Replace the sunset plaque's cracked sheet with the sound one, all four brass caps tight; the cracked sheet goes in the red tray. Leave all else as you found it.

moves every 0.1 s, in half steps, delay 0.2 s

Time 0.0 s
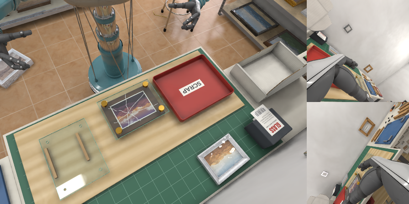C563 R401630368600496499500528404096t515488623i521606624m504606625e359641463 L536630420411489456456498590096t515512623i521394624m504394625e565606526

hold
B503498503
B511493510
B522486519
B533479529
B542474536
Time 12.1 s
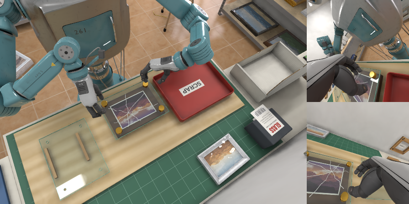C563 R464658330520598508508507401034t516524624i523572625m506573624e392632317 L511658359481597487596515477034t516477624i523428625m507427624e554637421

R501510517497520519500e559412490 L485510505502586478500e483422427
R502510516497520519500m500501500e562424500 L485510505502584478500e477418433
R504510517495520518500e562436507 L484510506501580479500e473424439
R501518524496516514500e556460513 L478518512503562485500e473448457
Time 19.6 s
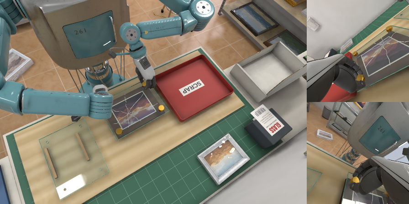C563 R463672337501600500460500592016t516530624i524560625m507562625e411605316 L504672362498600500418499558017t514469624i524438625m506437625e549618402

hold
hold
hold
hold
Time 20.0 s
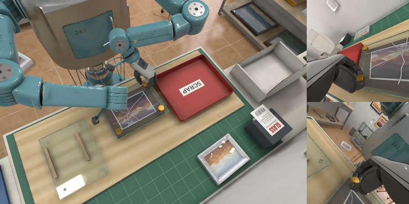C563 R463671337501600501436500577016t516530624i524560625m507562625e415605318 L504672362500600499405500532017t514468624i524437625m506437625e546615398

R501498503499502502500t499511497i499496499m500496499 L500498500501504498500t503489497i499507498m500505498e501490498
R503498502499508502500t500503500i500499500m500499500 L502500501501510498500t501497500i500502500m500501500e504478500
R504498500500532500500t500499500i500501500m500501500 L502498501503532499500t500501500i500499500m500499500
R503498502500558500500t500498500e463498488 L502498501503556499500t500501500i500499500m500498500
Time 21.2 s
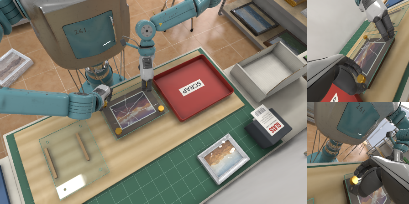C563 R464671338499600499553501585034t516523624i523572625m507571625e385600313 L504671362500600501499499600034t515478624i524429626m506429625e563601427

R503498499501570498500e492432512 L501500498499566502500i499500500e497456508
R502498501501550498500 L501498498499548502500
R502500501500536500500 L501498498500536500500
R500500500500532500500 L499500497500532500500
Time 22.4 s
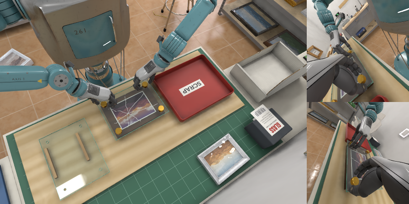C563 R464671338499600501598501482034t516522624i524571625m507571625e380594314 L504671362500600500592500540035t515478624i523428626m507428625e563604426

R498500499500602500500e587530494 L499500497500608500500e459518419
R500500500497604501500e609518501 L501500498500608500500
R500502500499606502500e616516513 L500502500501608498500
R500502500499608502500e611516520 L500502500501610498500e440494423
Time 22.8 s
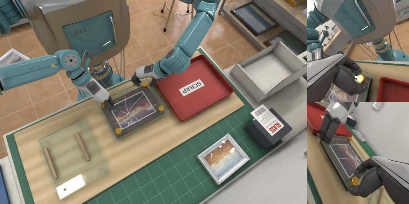C563 R464671338500600501564501423034t516522624i524571625m507571625e395601313 L504671362500600500595500468035t515478624i523428626m507428625e556609410

R499502502499610502500e607490529 L500502500499610497500e439484429
R499502502499582502500e581474529 L501502498499582497500
R500500500499540502500 L501500498498540499500
hold
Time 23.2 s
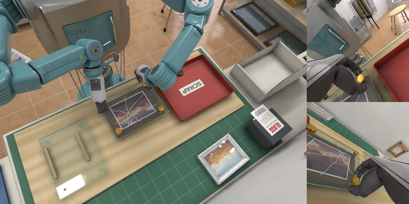C563 R464671338501600501493501400034t516522624i524571625m507571625e415600318 L504671362500600500546500411035t515478624i523428626m507428625e544607396

L500500500
hold
Rt499503500i500497500m500497500 Lt500496500i500505500m500503500
Rt499505500i500496500m500495500 Lt500495500i500506500m500505500
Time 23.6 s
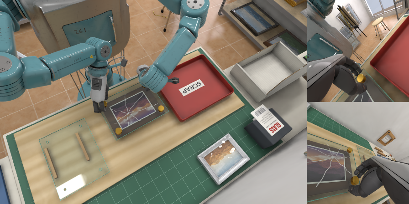C563 R464671338500600500484500401034t516522624i524571625m507571625e416599319 L504671362500600499537500407035t515478624i523428626m507428625e544607396

Ri500496500 Lt500495500i500507500m500505500
Rt500504500i500496500m500495500 Lt500495500i500507500m500505500
Rt500504500i500496500m500495500 Lt500496500i500507500m500505500
Rt500504500i500496500m500495500 Lt500496500i500502499m500505500
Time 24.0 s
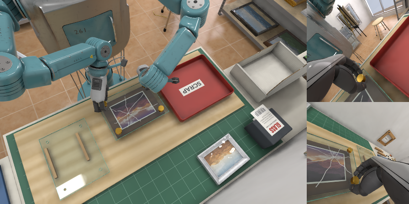C563 R464671338500600500484500401025t515527624i523567625m507566625e416599319 L504671362500600499537499407023t515473624i524436626m507434625e544607396

Rt500504500i500496500m500501500 Lt500501500m500505500
Rt500499500i500496500 Lt500496499i500506498m500502499
Rt500504499i500499500m499496499 Lt501489497i499510498m499504498
Rt501510497i499496499m499493498 Lt502484495i498512497m499506496
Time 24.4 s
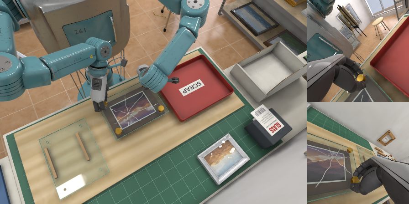C563 R464671338500600500484500401020t515530625i524564626m507566626e416599319 L504671362500600499537500407020t515472625i524437625m507437626e544607396

R500500500500494500500t501509497 L500500500500494500500t502483495m499507497
R500500500500472500500t501510497i499495498 L500498500501470498500
R500498500500444500500t501510497m500494498e464478489 L500498500500444500500
R498498499500416500500t500511497i500495498m500494498 L500498500500416500500e545500548
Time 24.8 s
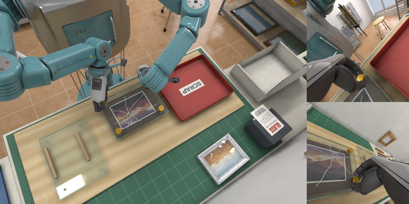C563 R464671338500600500492500400018t516531624i523563625m506564625e415599318 L504671362501600500545499411017t515470624i524438626m506438625e545607397

R498498499500400500500 L500498500500400500500
R498496499500394500500t500512497m500494498e397472486 L500498500500392500500e555492576
R499498497500394500500t500514496i499494498m500493497 L499498502499390502500
R499496497501396498500t500516495m500492497e400474500 L497498501499392502500e546484584
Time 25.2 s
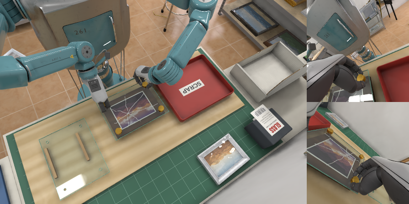C563 R463671338499600500556501417017t516531624i524563625m506563625e399593315 L504671362501600500591499458017t514470624i524438626m506438625e555607409

R499496497501400498500e411482505 L497498501499396502500
R499498497501406498500 L498498499500400500500
R500498500501412498500 L497498498500408500500e512452541
R501496498501436498500e503450514 L497496498499434502500
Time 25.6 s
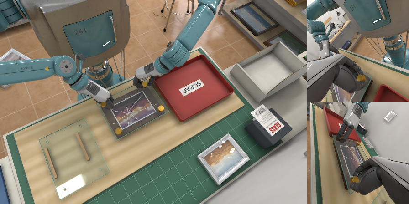C563 R463671338499600500597501475017t516531624i524562625m506563625e382589315 L504671362501600500595499532017t514470624i524439626m506438625e563603425

R501496498501462498500 L498496499498460503500e497468508
R502498501500476500500 L498498499501474503500
R502498501500480500500 L498498499500478500500
R501498503500480500500 L498500499500480500500e493476493
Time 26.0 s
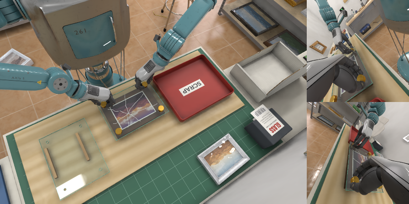C563 R463671337500600500600500509017t516531624i524562625m506563625e384580318 L504671362500600500577500563017t514470624i524439626m506438625e563595428

R500498500500480500500e531464515 L498498499500480500500
R501498498500480500500e511488505 L498498499500480500500
R503498499500480500500 L498500499500480500500e498488496
R503498502500478500500 L498500499500478500500t504485495m500504498
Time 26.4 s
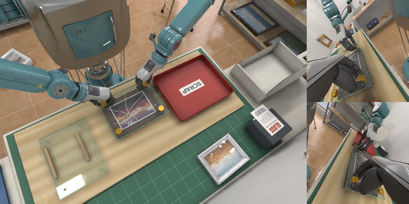C563 R463671337499600500597500523017t516531624i524562625m506563625e389574320 L504671362500600500567500574016t513470624i524439626m506438625e562591428

R502498504500464500500 L498500499501466498500t504487496i499508497
R501498503500446500500e449618472 L500500500501448498500t505485495i499509497
R499498502501430498500e474618478 L500498500500434500500t505482495i498510497m500505498
R498498499501416498500t499516495 L498498499499420502500
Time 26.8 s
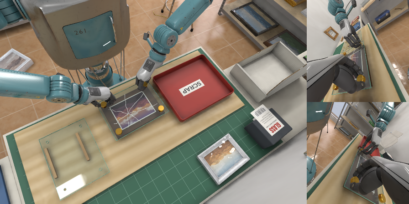C563 R463671337499600500588501547017t516530624i524562624m506562625e381590315 L504671362501600501547499588017t513471624i524440625m506438625e563593429

R497498501500402500500 L500500500500406500500
R499498502502394501500e575538494 L499498497498398499500t505483495e476534430
R499498502502390501500 L499498497498394499500
R499498502502388501500e598514506 L498498499498392499500e445528400
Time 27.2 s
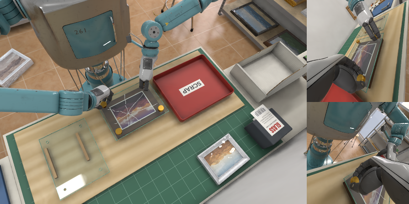C563 R463671337500600500541500591017t515531624i524562624m506563625e388604313 L503671362500600501486499599017t514470624i524439626m506438625e561602421

R499500502500388500500 L498500499499390497500e438522398
R499498502500388500500 L497500498501390498500e425496402
R498500503499394502500e587490523 L496500500501394498500e421466413
R498500503501428503500 L497498501499428497500e443464444
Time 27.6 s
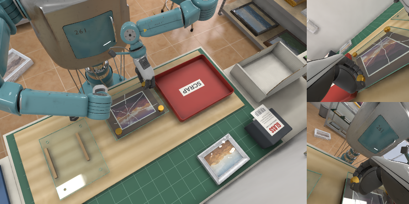C563 R463671337501600500464500593017t515531624i524562624m506563625e408606315 L503671362499600500420499561017t514470624i524439626m506438625e549605402

R498498503501468503500
R498498503499492502500
L497500501503498499500
Rt498517495i499495499
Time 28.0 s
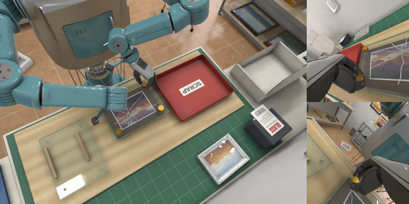C563 R463671337500600501436500577017t516531624i524562624m506562625e415604318 L503671362500600499406500533017t513469624i524439626m506437625e543600395

hold
Rt499509497i499497499m500496498 L499500502502502501500t503491498i499506498m500504499
R499498502499504502500t500501500i500500499m500499500 L501500503502504501500t500499500i500501500m500501500
R502498501499518502500t500499500i500501500m500501500 L502498504501518498500t500501500i500499500m500499500
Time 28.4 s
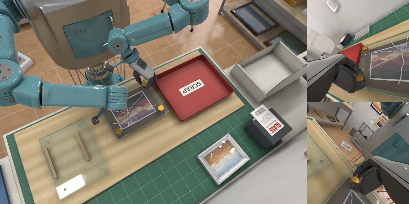C563 R463671337501600500436500577017t515531624i524562625m506563625e415604318 L503671362500600499405500533017t513469624i524438626m506437625e543600395

R500498500499542502500t500499500i500501500m500501500 L501498503501542498500t500501500i500499500m500498500
R500500500500568500500t500498500i500502500m500502500e452500486 L502500501503568499500t500502500i499498500m500498500e534476536
R498500499500590500500t500498500i500502500m500502500 L502500501502590501500t500502500i499498500m500497500
R498498499500602500500t500494500i500507500m500507500e412494481 L502498501500602500500t501508500i499490499m500493500e558470580
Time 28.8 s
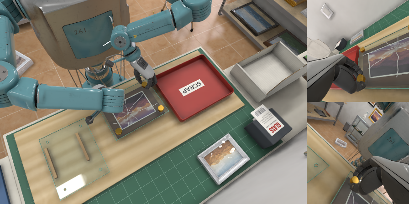C563 R463671337500600500460500592022t515528624i524564625m507565626e409605316 L503671362500600500418500558022t513472624i524436627m506435626e547598399

R497500501502608501500i500508500 L502498501500604500500t501507500i500492499m500495500
R497500501500608500500i500505501e406482494 L500498500500604500500t501504500i501495499e552476593
R500500500500606500500 L501500498502602501500
R502498501501600498500e427462505 L501500498502596501500m501499500
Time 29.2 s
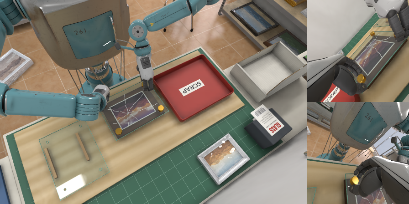C563 R463671337499600499535501594034t515523624i524572625m507571626e391603313 L503671362501600500479500598035t514478624i523428626m506429626e558592416

R502498501501590498500 L501500498501586503500t501500500
R500498500500580500500 L501498498501576503500e497462519
R500498500500560500500e493440510 L501498498499556502500
R502498501501540498500 L498500499499538502500
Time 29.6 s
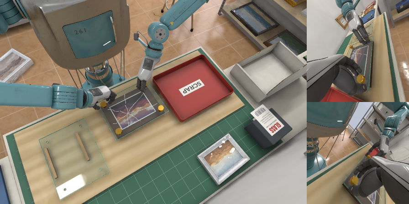C563 R463671337499600499585501553035t515522624i524572626m507572626e380593314 L503671362501600501541499591035t515478624i524428625m507428626e560585426

R502498501501528498500 L500498500500528500500
R500502500502526501500 L499500502500526500500e470454476
R500500500502524501500e510476507 L501500498500524500500e479472481
R500500500500524500500e494496501 L501500498500524500500
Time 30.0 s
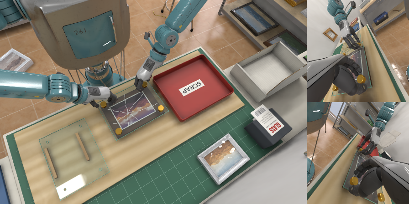C563 R463671337500600500595500530035t515522624i524572626m507572626e382584316 L503671362500600500562500578035t515478624i524428625m507428626e555576422

R499500502500526500500 L498500499500524500500e521536511
R502500501500532500500e478542490 L497502501500534500500
R502500501500548500500e482534491 L500502500500552500500e545610527
R499502497500562500500e474578488 L502500501500566500500e534616517
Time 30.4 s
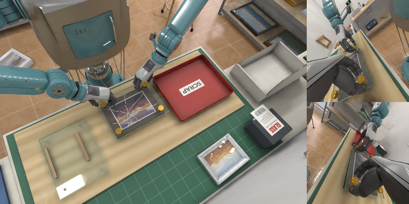C563 R463671338500600500599500512035t515522624i524572626m507572626e380587316 L503671362500600500576500565035t515478624i524428625m507428626e558582423

R501500498500576500500 L505500503500578500500
R498500496500590500500 L502500501500592500500
R501498498498598499500e566530490 L500500500500602500500
R500500500498602499500 L502502501500608500500
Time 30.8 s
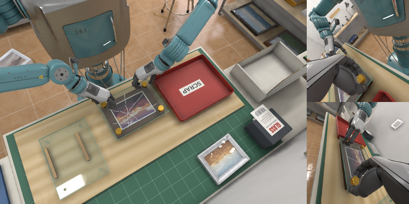C563 R463671337499600501591501460035t515522624i524572626m507572626e379600313 L504671362500600500599500516035t515478624i524428625m507428626e561601421

R500500500499604502500e610518500 L501500498500610500500e451512418
R499502502499608502500e619510508 L499500497500610500500
R499502502499608502500e617504518 L501500498500608500500
R501504503499608502500e611478527 L500502500501608498500e437490431
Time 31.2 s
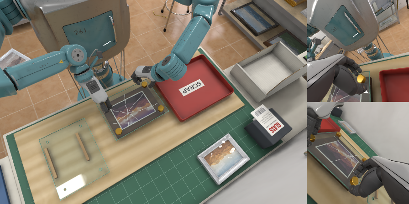C563 R463671337501600501539501408035t515522624i524572626m507572626e399604314 L504671362499600500581500442035t515478624i524428625m507428626e552605405

R501502503499582502500e584466528 L500502500499582497500
R500498500498540503500 L500500500499540497500
hold
hold
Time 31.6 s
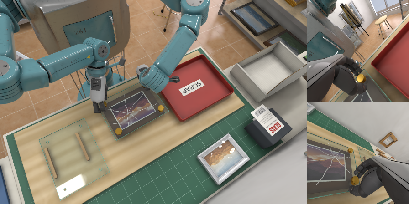C563 R463671338500600500484500401035t515522624i524572626m507572626e416600318 L504671362500600500538500407035t515478624i524428625m507428626e543603395

R500502500500500500500
R500500500
hold
Rt500504500i500495500m500496500 Lt500497500i500503500m500504500
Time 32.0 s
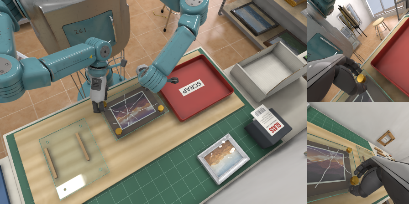C563 R463671337500600500484500401035t515522624i524572626m507572626e416600318 L504671362500600500537500407035t515478624i524428625m507428626e543604395

Rt500506500i500493500m500494500 Lt500495500i500505500m500506500
Ri500493500m500494500 Lm500506500
Rt500505500i500493500m500494500 Lt500496500i500505500m500506500
Rt500504500i500493499m500494499 Lt500496500i500505500m500506500
Rt500504500i499498499m500494499 Lt500496500i500505500m500506500
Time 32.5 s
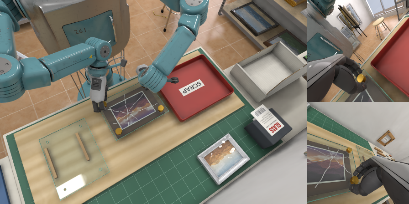C563 R463671337500600500484500401023t515528624i524565626m507566626e416600318 L504671362500600500537500407025t515474624i524433625m507434626e543603395

Rt500501499i499496499m500498499 Lt500496500i500505500m500501499
Rt500507497i499494498m500496498 Lt500497499i499502499m499503498
Rt501514496i499490498m499493497 Lt501491497i499504498m499506497
Rt501517495i498489496m499491496 Lt501485495i498507497m499510496
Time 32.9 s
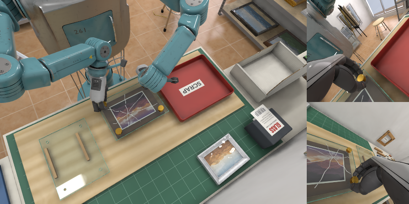C563 R463671337500600500484500401019t515529624i524563626m507563626e416600318 L504671362500600500537500407019t515471625i524437626m507437626e543603395

R499500502500494500500t501516496i498490497 L500500500500494500500t501489497i499505498m500508497
R500498500500470500500i498490497 L500498500500472500500i499505499
R498498499500444500500m500492497 L500498500500444500500e531498530
R498498499501418498500e434468484 L500498500499416502500t501489497i499506499
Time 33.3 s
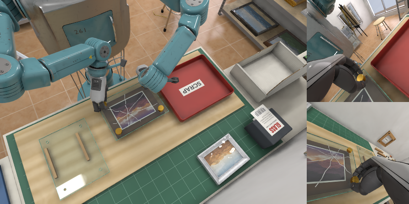C563 R463671337500600500492500400017t515531624i524562626m506563625e414600318 L504671362500600500545500411017t515470624i524437625m506438625e544604396

R498498499501400498500 L500498500499398502500t501488496i499506498
R497496501500392500500 L500498500500392500500t501486496i499507498m499508497e557494575
R498496499500394500500e393474493 L500498500500392500500t502485496m499509497
R498498499500396500500 L497496501500392500500i499507498
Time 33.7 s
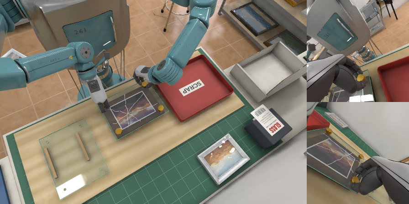C563 R463671337500600500556500417017t516531624i525562626m506562625e398594314 L504671362501600500591499458017t515470624i524438625m506438625e554603408

R498496499501400498500 L497496501499394502500e535470578
R496496500501408498500e437476509 L497496501499404502500
R497498501501416498500 L497498498499412502500
R500500500501436498500 L497500498499432502500e498446518
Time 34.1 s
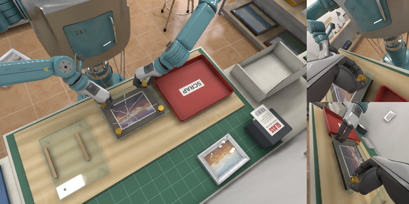C563 R463671337499600500596501474016t516531624i525562626m506563625e381589315 L504671362501600500595499531017t515470624i524438625m506439626e562597423

R501496498501460498500e512462510 L498496499499458502500
R500496500500474500500 L497496498500474500500e485454493
R500498500502478501500 L498498496500478500500
R500498500502478501500 L499498497500478500500t500484495m500507497e476452482
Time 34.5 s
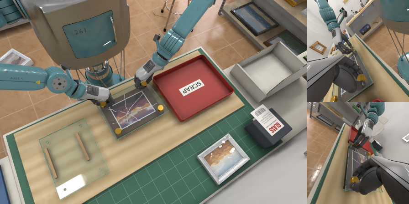C563 R463671337500600500600500508016t516531624i525562626m506563625e382581317 L503671362500600500578500563017t516470624i524438625m506440626e560587425

R499498497500478500500e532460516 L501496498500476500500e476452482
R499498497498478499500e508492503 L499498497500478500500
R500500500498478499500 L498500499502478501500
R502500501500474500500 L497500501502474501500
